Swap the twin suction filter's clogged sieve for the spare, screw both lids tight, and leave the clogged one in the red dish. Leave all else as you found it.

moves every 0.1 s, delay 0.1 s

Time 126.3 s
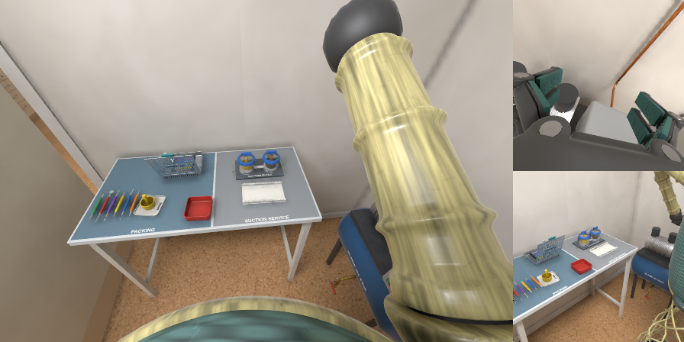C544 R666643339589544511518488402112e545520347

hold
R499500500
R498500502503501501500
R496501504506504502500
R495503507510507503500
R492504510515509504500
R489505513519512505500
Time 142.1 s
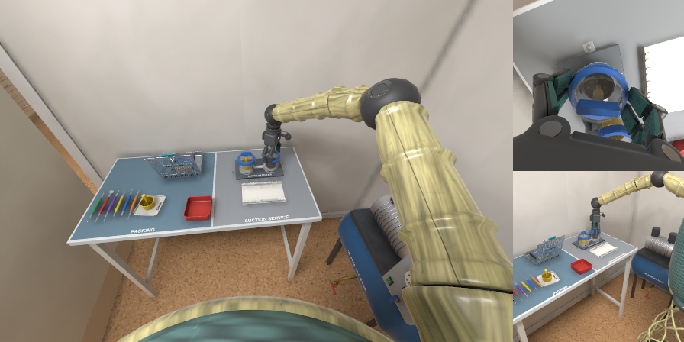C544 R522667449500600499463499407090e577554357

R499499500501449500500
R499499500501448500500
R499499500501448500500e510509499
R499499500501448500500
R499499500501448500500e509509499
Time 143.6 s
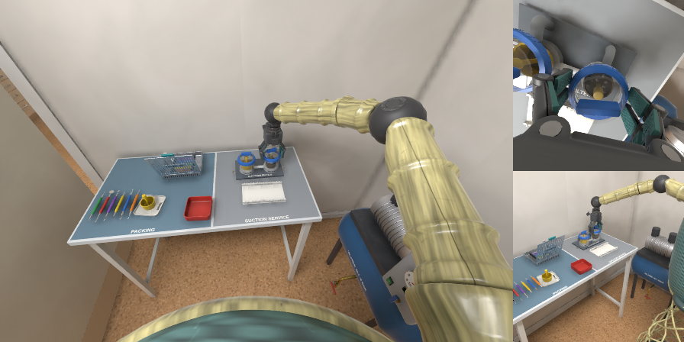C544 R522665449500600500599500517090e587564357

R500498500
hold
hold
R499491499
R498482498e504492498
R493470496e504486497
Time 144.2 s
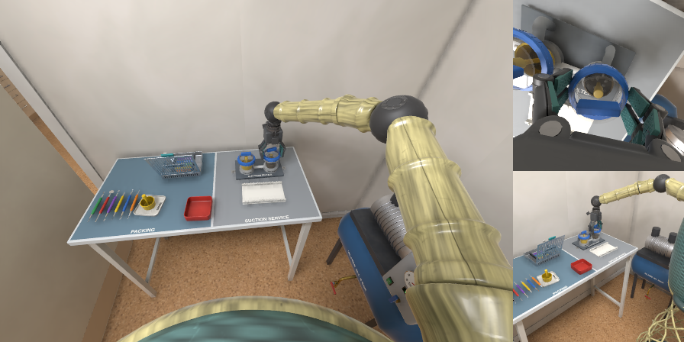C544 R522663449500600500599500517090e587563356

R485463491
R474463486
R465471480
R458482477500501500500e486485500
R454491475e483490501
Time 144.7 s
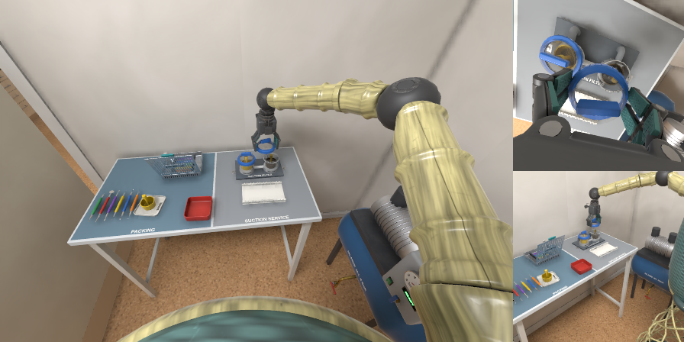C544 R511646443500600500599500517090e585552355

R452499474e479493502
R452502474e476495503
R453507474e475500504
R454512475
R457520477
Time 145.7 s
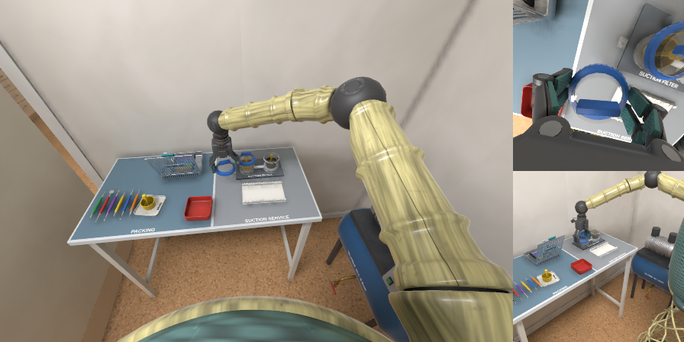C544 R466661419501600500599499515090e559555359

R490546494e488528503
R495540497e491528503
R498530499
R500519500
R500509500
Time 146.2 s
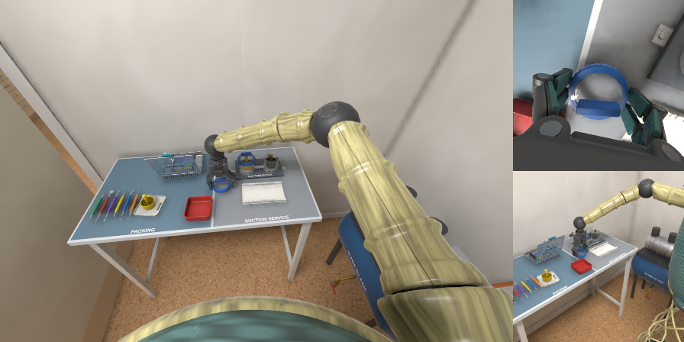C544 R460684416500600500599500515090e551570360

R500506499500501500500
hold
R500501500500500500500
hold
hold
R500500500500500500516
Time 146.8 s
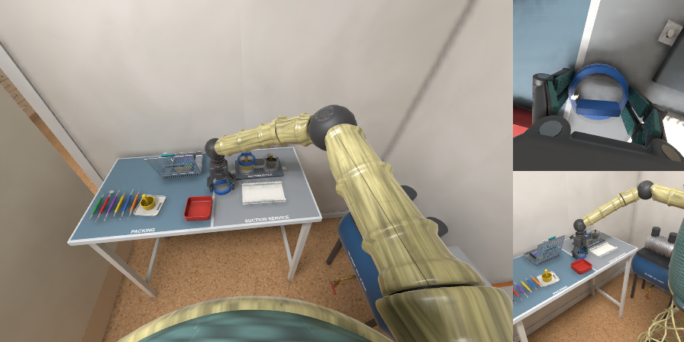C544 R460687416500600500599500514090e551571360

hold
hold
hold
R500497499
R500491500
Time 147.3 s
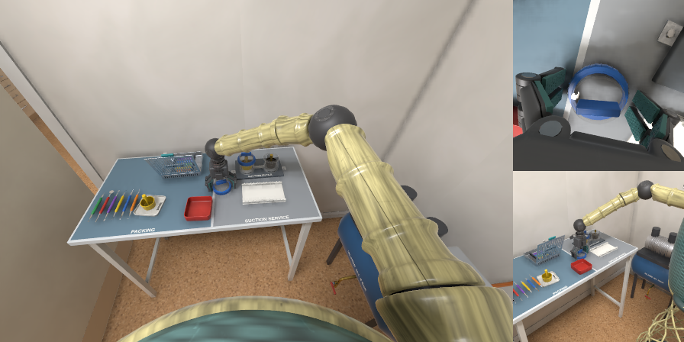C544 R460687416500600500599500514106e551571360

R500479500
R501466500501500501500e510479499
R506456503503499501500e516472498
R512452507504498501500e520467496
R520454511506497502460e527467495
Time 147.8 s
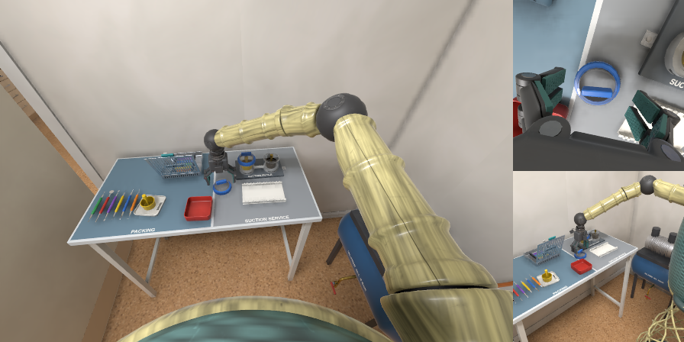C544 R461674416499600502599501515106e555562360

R528461515509496503460e535468493
R535469519511495504460e539472492
R540474522513495504470e543476490
R542479524514494504500e545481489
R544483525514494504500e546486488
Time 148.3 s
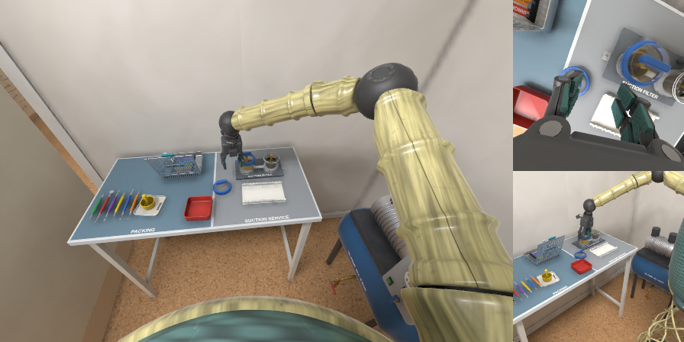C544 R477654425493598520597502523060e574545355

R546486526514494504500e545489487
R546490525514494505500e544494487
R545491525515495505500e544497486
R544493524515495505500e542501486
R541497523514494504500e538506487
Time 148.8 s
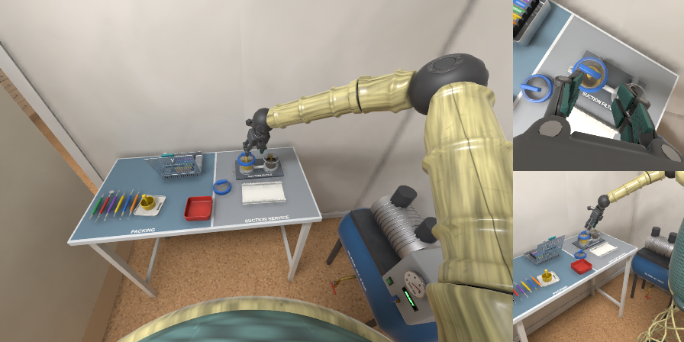C544 R502647439482588544594503534060e598541348

R538503521513495504500e534512489
R531507517510496503500e527515492
R521508512507497502500
R511506507
hold
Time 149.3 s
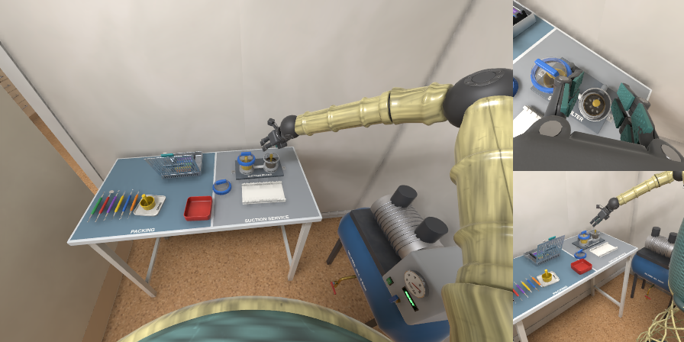C544 R520648449472576559591501542060e614546343

hold
hold
hold
R500506500500500500468
R500513500
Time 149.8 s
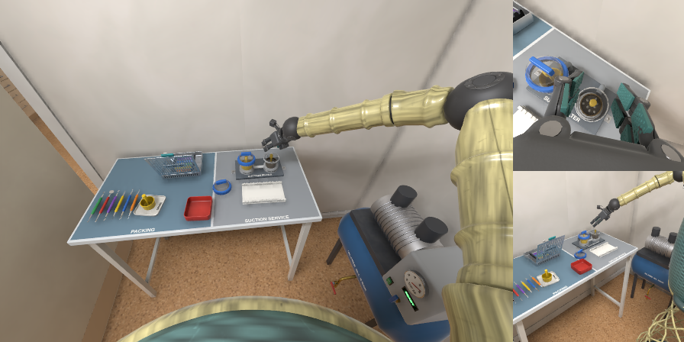C544 R521649450472575560590500543060e614547343

R500520500
R500523501e500519505
R500521500
R500516500
R499510500
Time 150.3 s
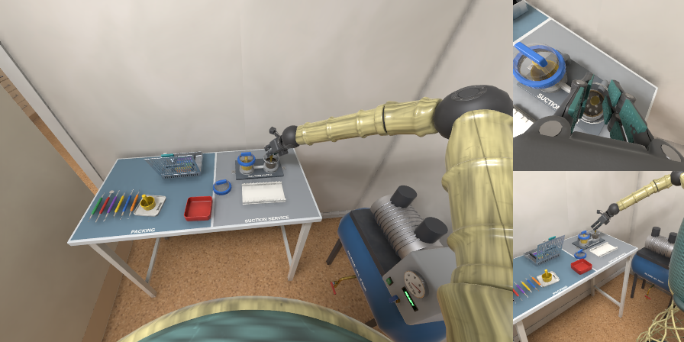C544 R521659450472575560590500543028e614554345

R499505500
hold
hold
R500500499500500500472
hold
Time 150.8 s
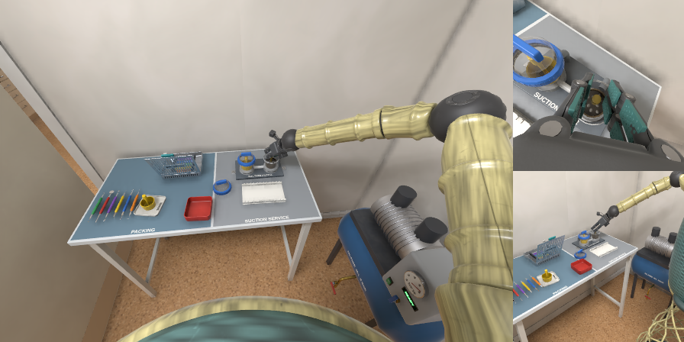C544 R521662450471575560590500543028e614556345

hold
R499499500
R499498500
R499494500
R499486500
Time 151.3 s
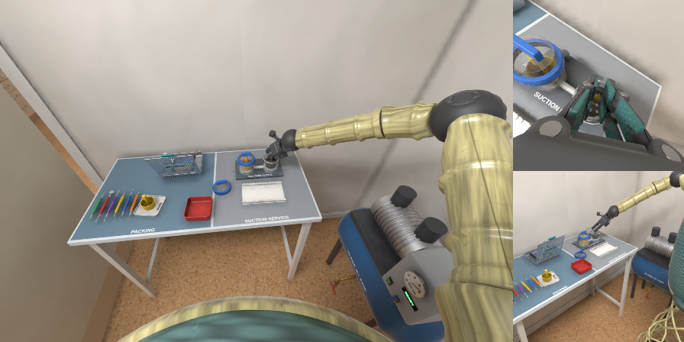C544 R521662450472575560590501543014e614556345

R499471500501500500500e503483495
R498458498e504475492
R495454493e502469491
R488455489500499500500e500469491
R477464482500498500500e497474493
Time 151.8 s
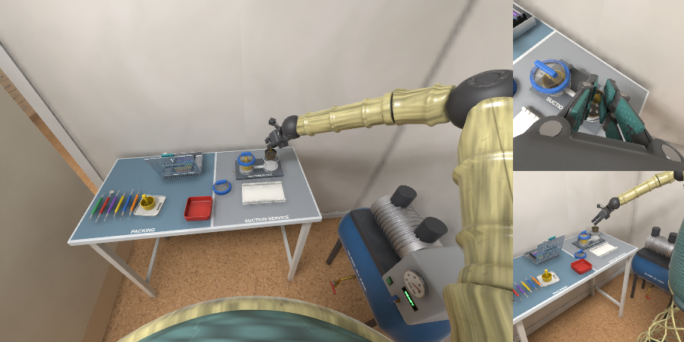C544 R520644449471574560590500543014e615546343

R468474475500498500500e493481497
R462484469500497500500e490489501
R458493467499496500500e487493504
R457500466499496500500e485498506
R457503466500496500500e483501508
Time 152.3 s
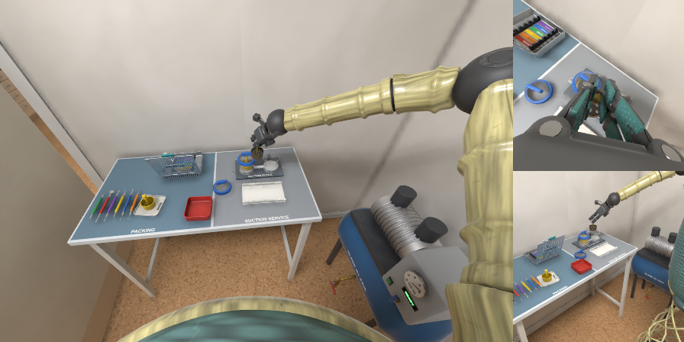C544 R501634434468575558588500548014e611536341

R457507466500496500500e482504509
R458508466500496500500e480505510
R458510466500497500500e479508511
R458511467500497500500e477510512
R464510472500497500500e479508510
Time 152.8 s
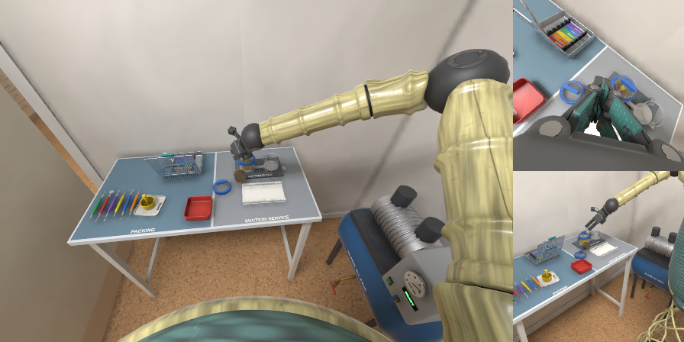C544 R478638415465575557585500553000e601538347

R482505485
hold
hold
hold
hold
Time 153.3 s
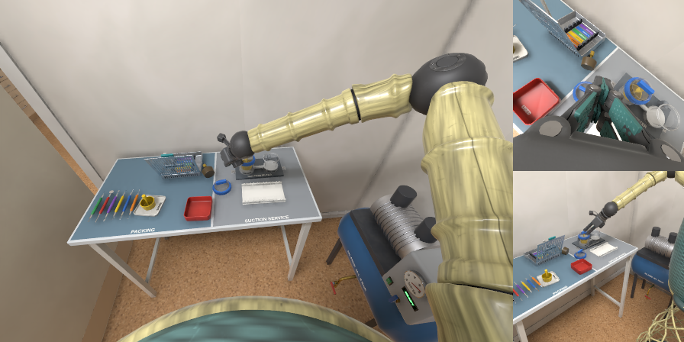C544 R471640410464575556584500555000e595540349

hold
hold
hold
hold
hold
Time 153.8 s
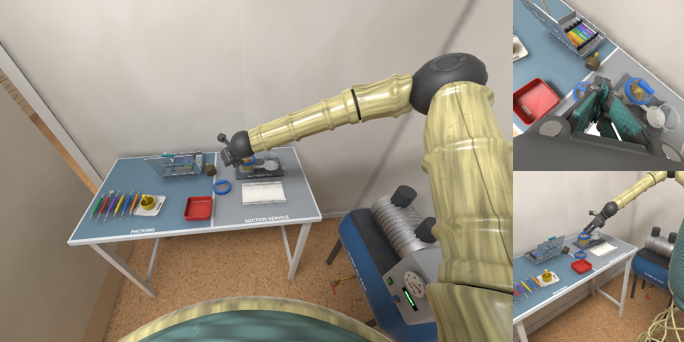C544 R471640410464575556584500555000e595540349

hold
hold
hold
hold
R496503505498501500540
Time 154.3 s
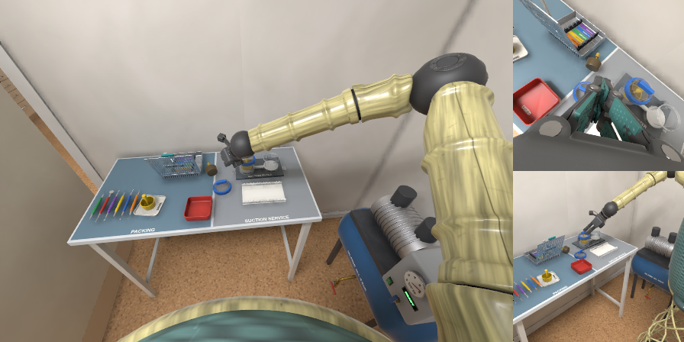C544 R471640410464575556584500555000e595540349

R491506513495502500540
R484511523491504499540e472501508
R479515532488505499525e464507511
R476518536486506499500e460516513
R476518539486507499500e460527514
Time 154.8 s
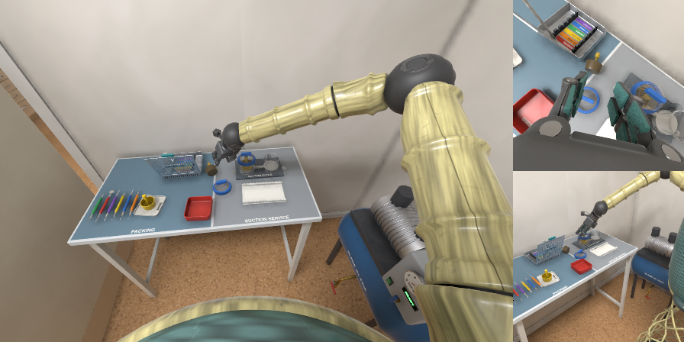C544 R464646421467583546587507549046e584542353

R476519538485507500500e462537514
R476521536485506500500e461544513
R476522534487505500500e459545510
R476524532489505499500e455545506
R477526530493504499500
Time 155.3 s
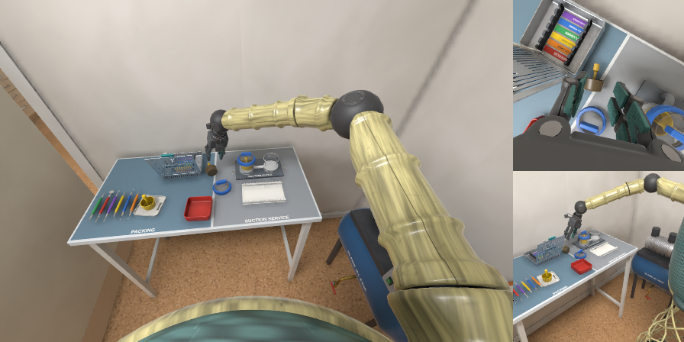C544 R451657441472593525592519535046e562562359

R478527526
R484521519
R490514511501501500500
R496507506
hold
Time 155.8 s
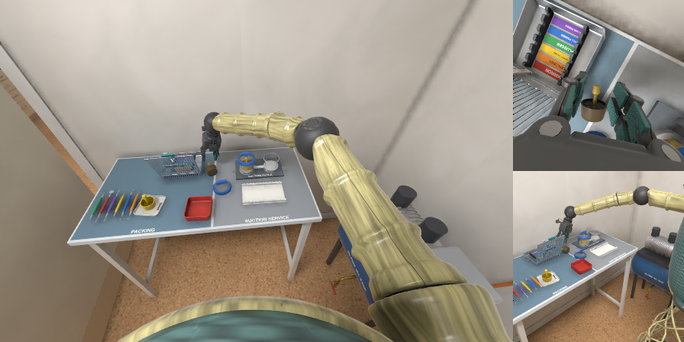C544 R442668451473594520593520531046e542579360

hold
hold
R499505500500500500484
R497511501
R494518502500499500500
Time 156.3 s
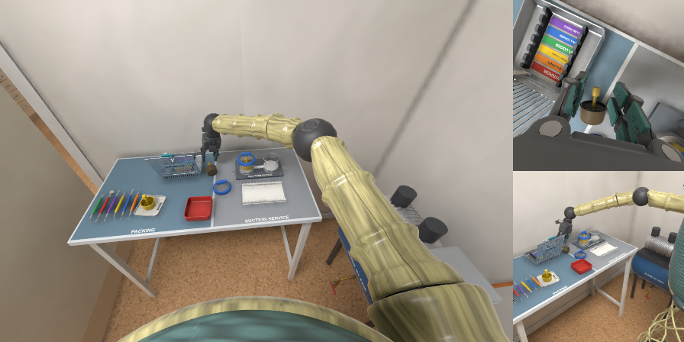C544 R442669452473594521593520531040e541580360

R493522503
R495519502
R496513502e493512497
R497508501e495510498
R499505501
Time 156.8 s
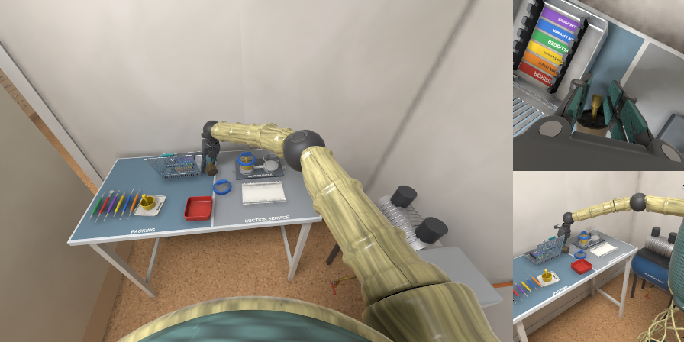C544 R439678453473594520592520532030e535588359

hold
hold
R500499500500500500470
hold
hold
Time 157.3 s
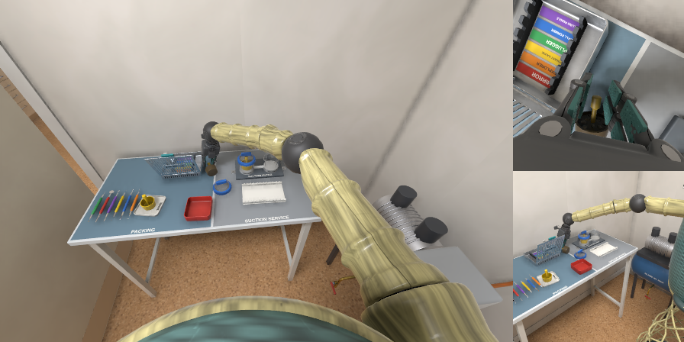C544 R439679453473594521593520532027e534589358

hold
hold
R501495498501500500500
R503490497502499501500
R506480495504497503500
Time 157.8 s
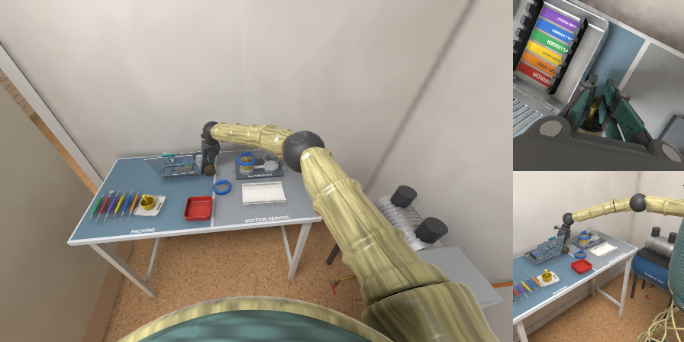C544 R439678453473594522592520533014e535589358

R509472492506494506500
R512467489508492509500e552476506
R514466484510490510500e559479503
R515468480511488509500
R516471476511487509500
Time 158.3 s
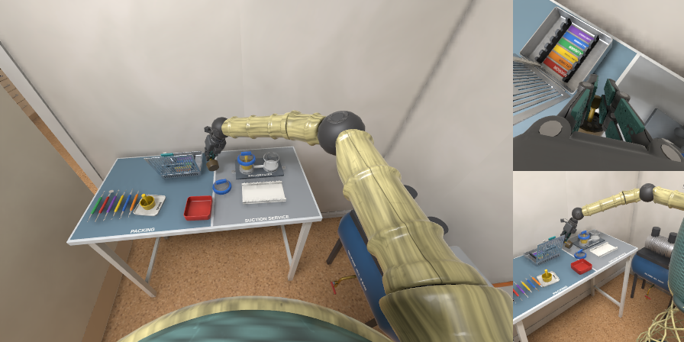C544 R445662447458585531584524548014e557575361

R515476472511487508500
R513480469512487508500e548487493
R509483467512487508500e544493492
R506486466512487508500e538496492
R503490466511487509500e534502492
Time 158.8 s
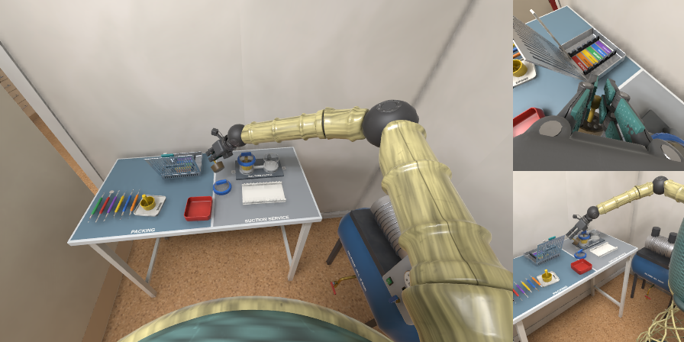C544 R451652432439570537567522571014e584567357

R500492466511488510500e533512492
R497495468510489512500e533530492
R495496470509489513500e532541492
R494499472509489514500
R493500472509490514500
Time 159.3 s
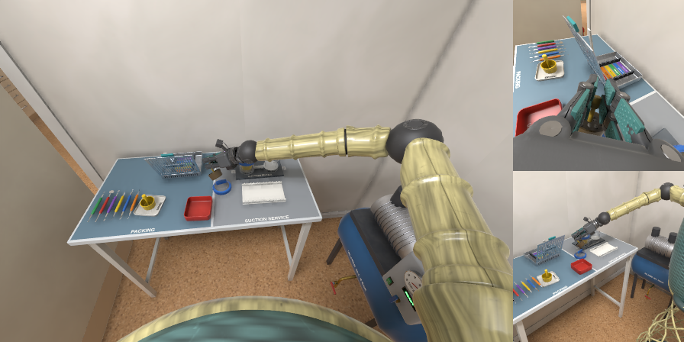C544 R450648415419549533547518587014e601577353

R491501471509490514500
R490501470509490514500
R488503469509490514500
R487505469509490514500
R486507470509490514500
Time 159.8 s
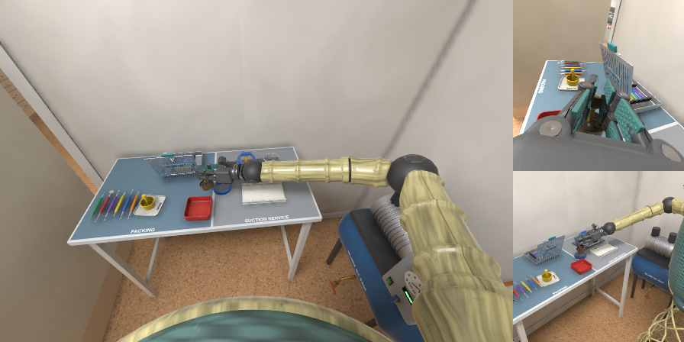C544 R445648398405521523526511596014e609601347

R486508471509490514500
R487513474508492512500
R489517477506493510500
R492517484504495506500
R495514491502498503500
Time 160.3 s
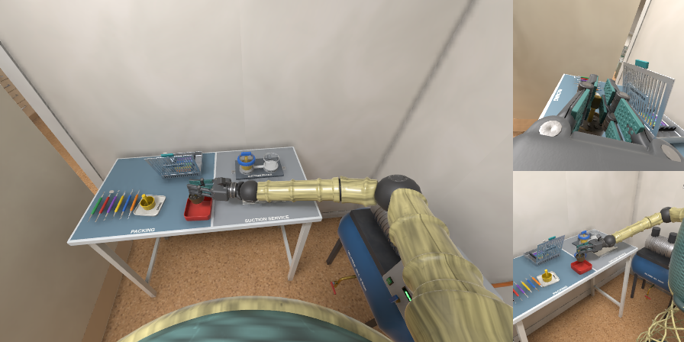C544 R439655385400498510509501600014e606618344

R498507496
hold
R500500500
hold
R499501500
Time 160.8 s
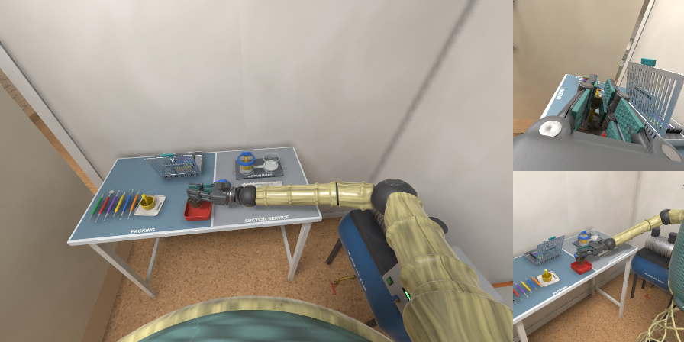C544 R438658383400496509509500600014e605621344

R500506500
R500512500
R500519500
R500522500e496513496
R500519500e496512496
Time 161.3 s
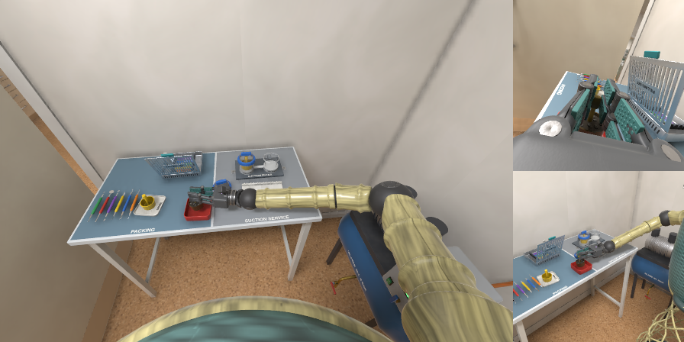C544 R438664383400496509509500600014e603623343

R500513500e497507498
R500508499e498504499
R500505500e499502500
Re499501500
hold
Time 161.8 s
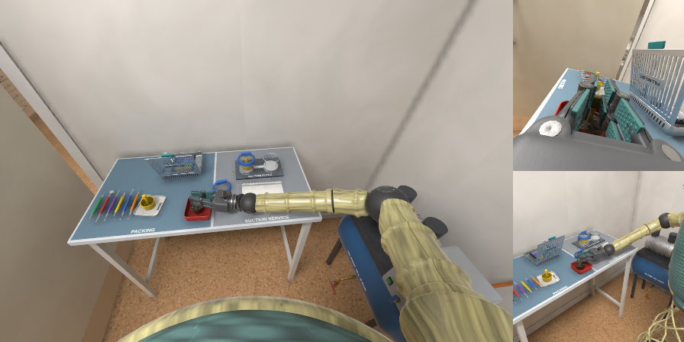C544 R438669383400495509509500600014e602627342

hold
hold
R500502500500500499524
hold
R499501501
hold
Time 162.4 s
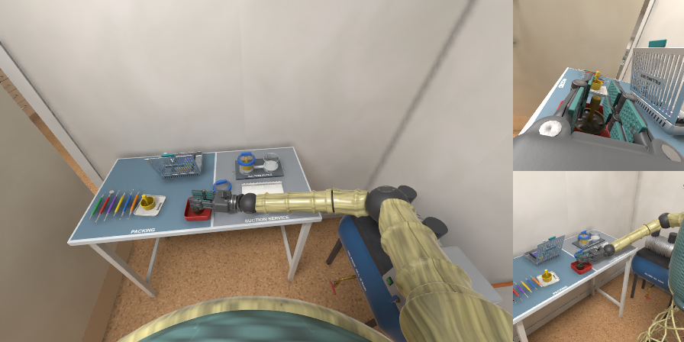C544 R438670383400496509509500600038e602627342

R501497500
R502492499
R502484500499501497500
R500475500498502494500
R494469501496502490500
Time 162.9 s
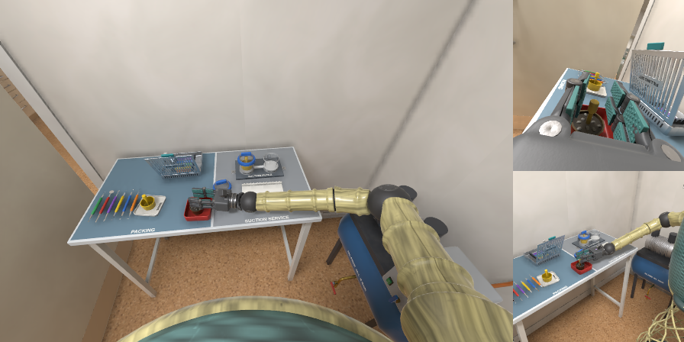C544 R439666383400498509509500600038e603625342

R485470501494503486500
R475474502494504483526
R466482503494505482500
R457489505494506483500
R450495506494506483500
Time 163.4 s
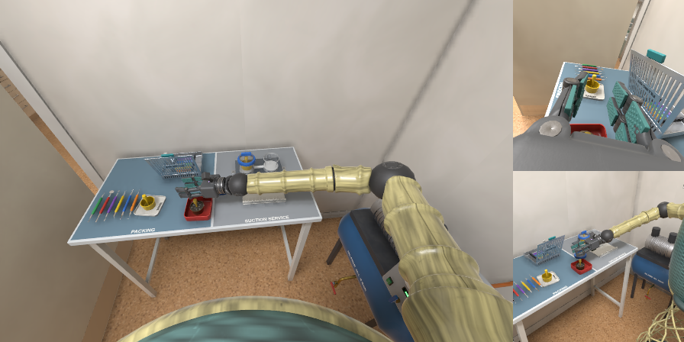C544 R429653385404524515517507598054e598608350

R447499507495505482500
R445499506497505482500
R445499506498506482500e424460512
R446500506499506482500e424462505
R451501506500506483500e426465499
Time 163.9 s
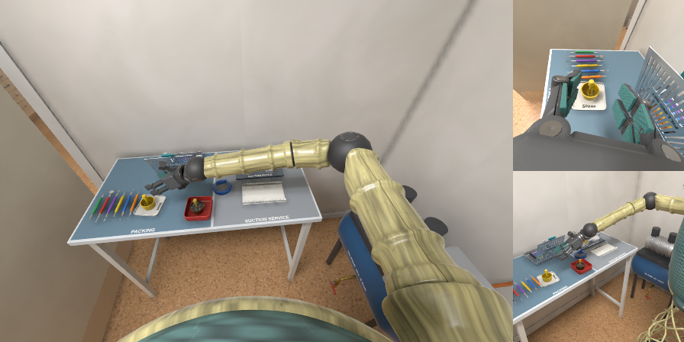C544 R401651388419555520529508595064e563588360

R456504505500505485500e431475495
R467509504500504488500e447490493
R479511503500502493500
R490507503
hold
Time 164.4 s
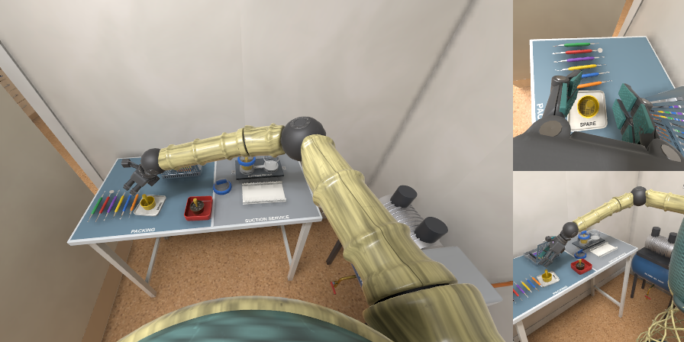C544 R381654391436573525537501593064e532578358

R500500500501500500500
hold
hold
R501505498
R503511496500500500472
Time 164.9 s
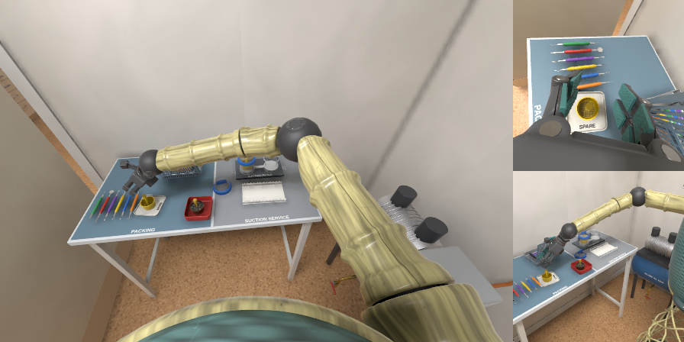C544 R379655391436573525537500593064e530578358

R503519495e502512500
R502524496e501516499
R501523498e500515499
R501516500e497510500
R500511499e499508499
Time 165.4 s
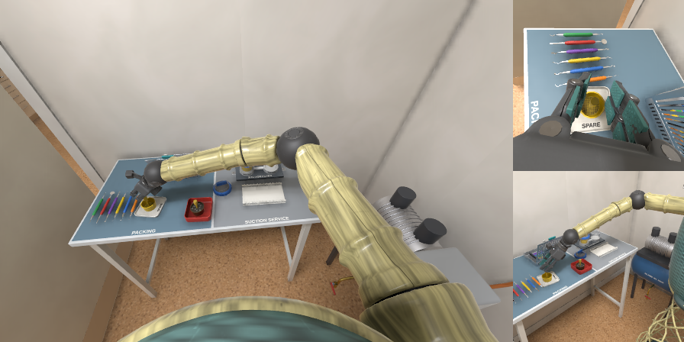C544 R380666389436573525537500593036e530585358

R500503500
hold
hold
hold
R500500500500500500464
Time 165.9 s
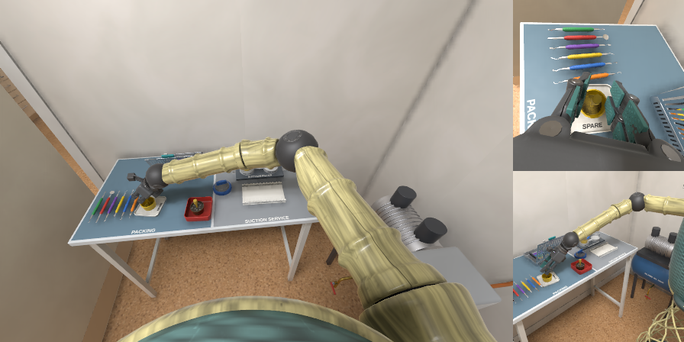C544 R380669389436573525537500593036e530587358

hold
hold
hold
R501499500
R501495500
